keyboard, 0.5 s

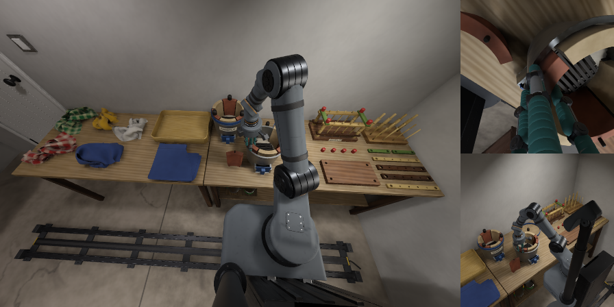R 116 710 512, 10 99 5, 6 -5 100, 33. Base. Camera 900, 0 84 54, 100 0 0

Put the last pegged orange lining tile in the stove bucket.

> a1 r7 s1 z10
